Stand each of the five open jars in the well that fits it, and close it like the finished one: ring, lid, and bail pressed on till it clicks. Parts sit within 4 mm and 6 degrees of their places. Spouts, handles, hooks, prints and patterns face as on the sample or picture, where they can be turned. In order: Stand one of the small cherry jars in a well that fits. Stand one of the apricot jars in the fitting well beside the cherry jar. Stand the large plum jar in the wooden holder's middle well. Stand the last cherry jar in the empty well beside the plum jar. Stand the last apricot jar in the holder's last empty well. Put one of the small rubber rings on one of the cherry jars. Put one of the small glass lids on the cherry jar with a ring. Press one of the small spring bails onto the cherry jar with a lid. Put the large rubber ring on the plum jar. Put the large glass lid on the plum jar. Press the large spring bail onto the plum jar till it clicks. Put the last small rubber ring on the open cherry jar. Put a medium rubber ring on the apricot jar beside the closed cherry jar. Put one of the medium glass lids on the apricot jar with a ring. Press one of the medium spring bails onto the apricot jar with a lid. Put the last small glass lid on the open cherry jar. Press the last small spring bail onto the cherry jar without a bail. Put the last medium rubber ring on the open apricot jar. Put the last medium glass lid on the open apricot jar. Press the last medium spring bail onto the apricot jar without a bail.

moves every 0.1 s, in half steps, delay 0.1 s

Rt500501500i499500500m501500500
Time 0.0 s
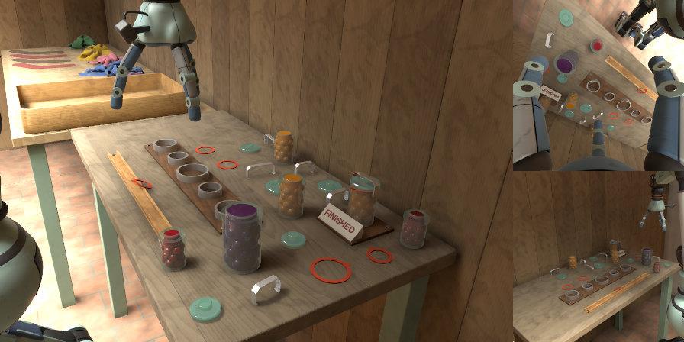C525 R464550414500600500440500580142t500418647i571541647m429541647e380469425

R499506496t500512500i490494500m510494500
R496514488500502500500
R495520484t500510499i491495499m509495499
R495526484500502500500t500507499i491495499m509495499
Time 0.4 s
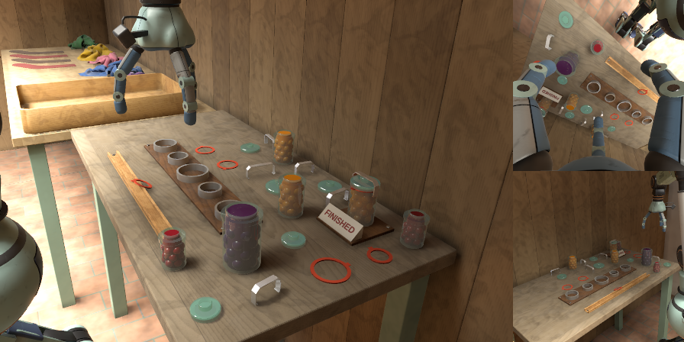C525 R464552412500600500440500580126t500429647i561535647m439535647e380469426

R498530487500504500500t500506500i490495500m510495500
R498532491500504500500t500506500i490494500m510494500
R498532494500504500500t500506500i489494500m511494500
R498534497t500507500i490494500m510494500
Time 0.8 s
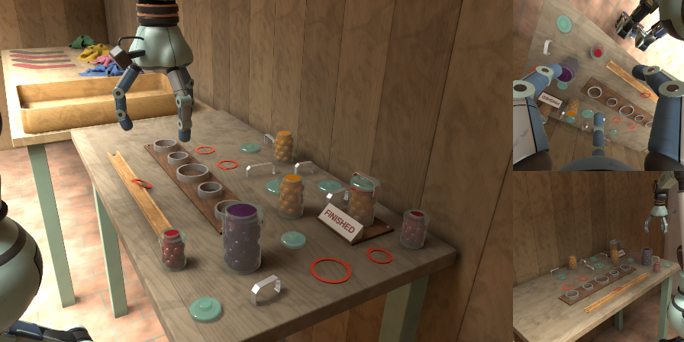C525 R463559409500600501442499582104t500437647i550529647m450529647e382469425

R500534497499504498500t500508500i490494500m510494500
R499534498500504500500t500508500i490494500m510494500
R499534498500504500500t500509500i496497500m504497500
R500536497500504500500t500509500i496497500m504497500
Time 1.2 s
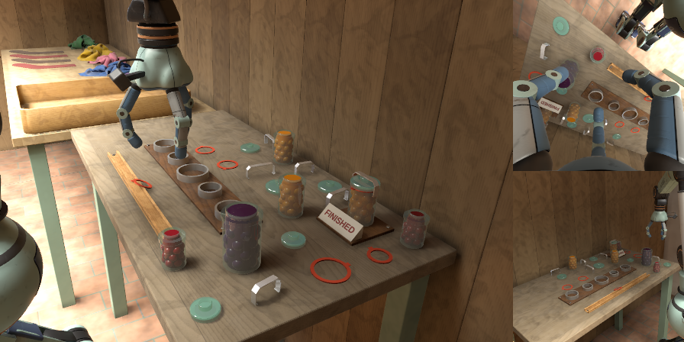C525 R463567409500600501445499583077t500448646i538522647m462522647e385469425

R500534497500504500500t500511500
R499534498500504500500t500503500i493496499m507496499
R500534500499504498500t500511498i482490495m518490495
R500534500500506500500t500506499i493497499m507497499
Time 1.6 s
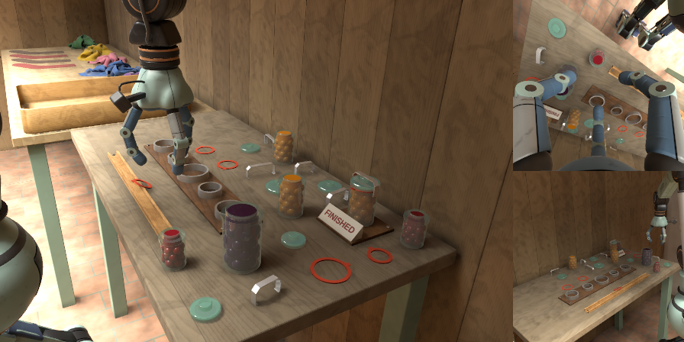C525 R463574408500600500447499585065t500456646i534519646m466519646e388470424

R499534498500506500500t500502500i505503501m495503501
R502534499500504500500
R500534500500504500500
R500536500500504500500
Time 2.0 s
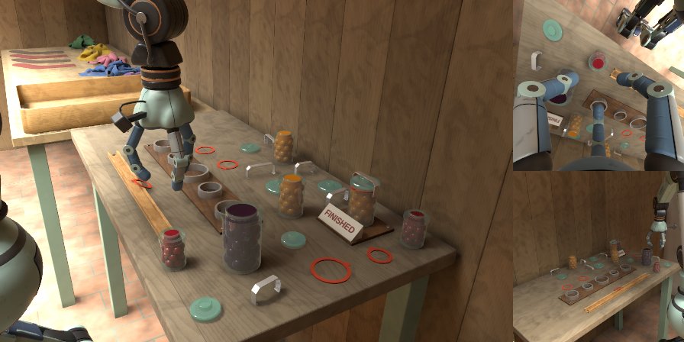C525 R463582408499600500450499587063t500460646i534519646m466519646e392471424

R500534500500504500500
R500534500499504498500
R499534498499504498500
R500534500
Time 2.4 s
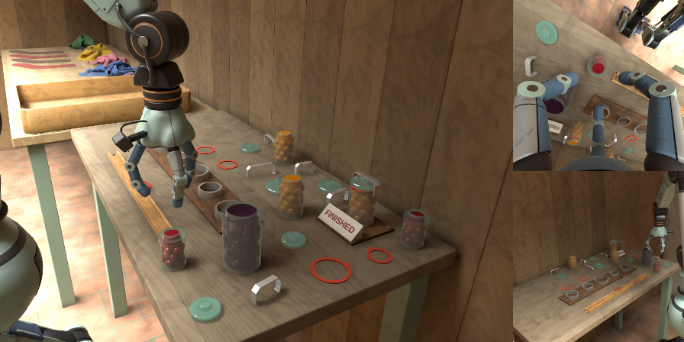C525 R463589408500600500453500588066t500459646i535520646m465520646e396472423

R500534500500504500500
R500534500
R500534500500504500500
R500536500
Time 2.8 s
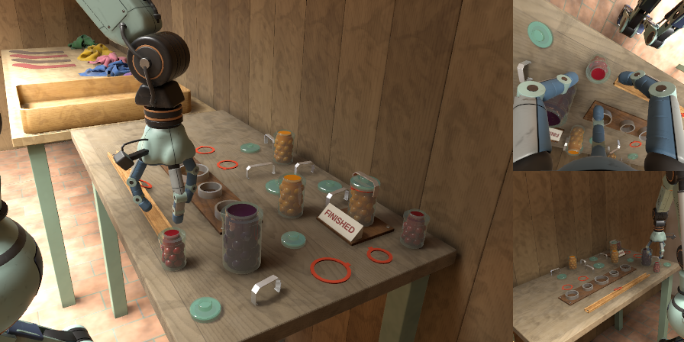C525 R463598408500600500456500590066t500459646i535520646m465520646e403474422

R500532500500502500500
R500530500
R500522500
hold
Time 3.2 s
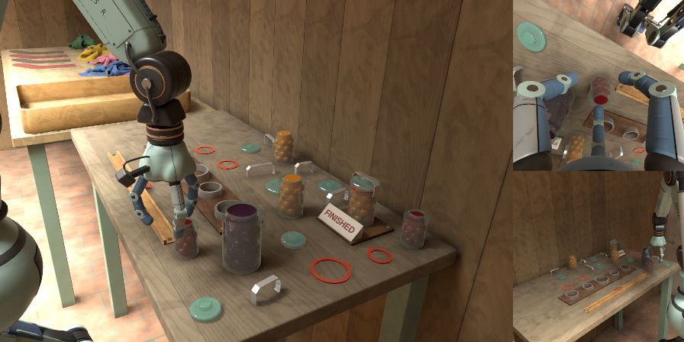C525 R463604408499600500457500590066t500459646i535520646m465520646e407476422

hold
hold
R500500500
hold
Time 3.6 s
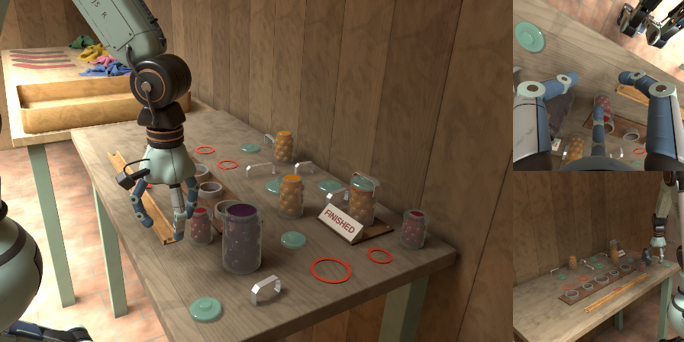C525 R463604408500600500457500590066t500459646i535520646m465520646e408476422

R502496506
R506492515500502500500
R516484531
R523476548500504500500
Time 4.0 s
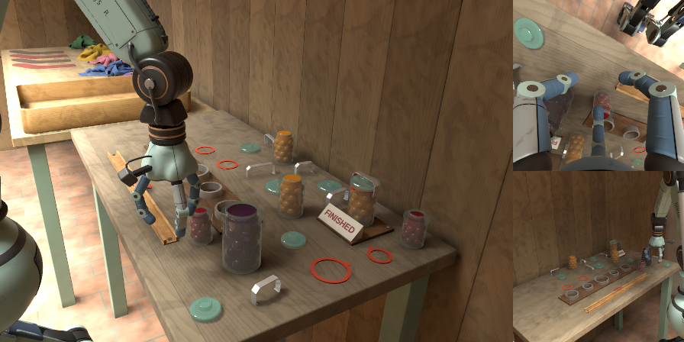C525 R464603410500600500457500590066t500459646i535520646m465520646e407475422

R524482552502504499500
R522500546502504499500
R516516531
R508524514
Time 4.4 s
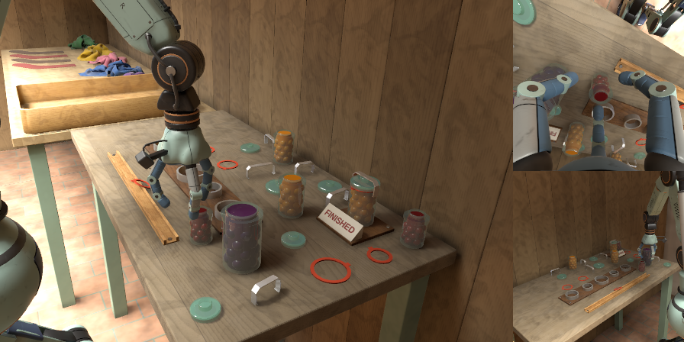C525 R469601420500600500460500592066t500459646i535520646m465520646e407476425

R502520503
hold
hold
R501500502500502500500
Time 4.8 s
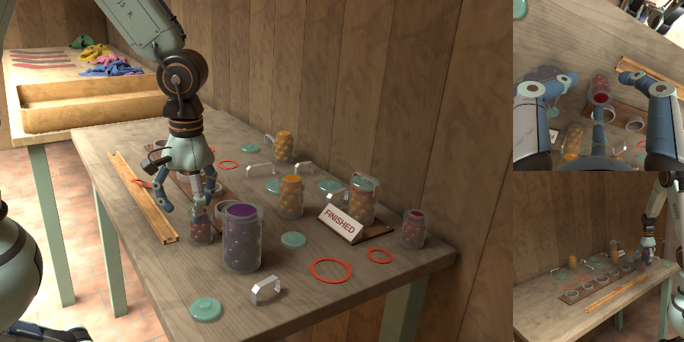C525 R469604421500600500460500592066t500459646i535520646m465520646e410477425

R505500514500506500500
R512500526500512500500
R516500531500514500500
R514500529500514500500
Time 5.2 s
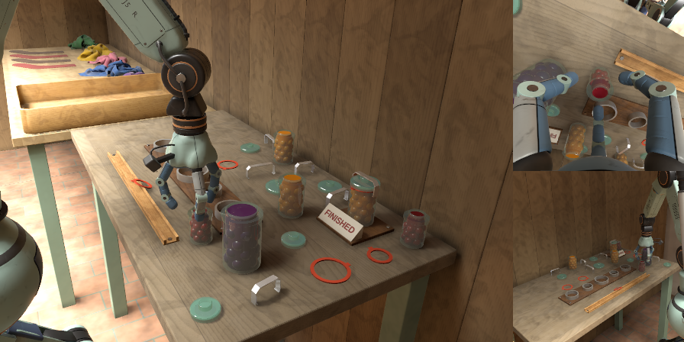C525 R471604425500600500465500594066t500459646i535520646m465520646e411478426

R509502518
R502500506
hold
hold
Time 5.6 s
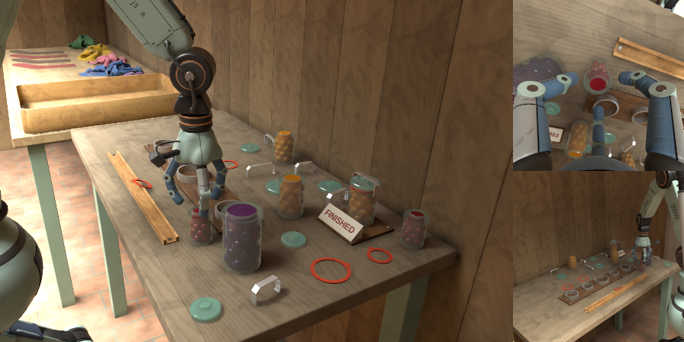C525 R473604428500600500470500595066t500459646i535520646m465520646e412478427

R500508500501502502500
R500518500
R502528499
R500536500t500504500i496498500m504498500
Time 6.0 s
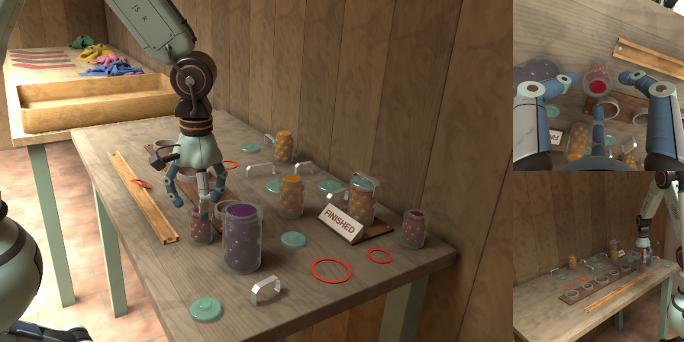C525 R473607428499600500471499596066t500459646i535520646m465520646e414479427

R500536500
R500530500t500504500i496498500m504498500
R500520500i496498500m504498500
R500514500t500511498i486492496m514492496
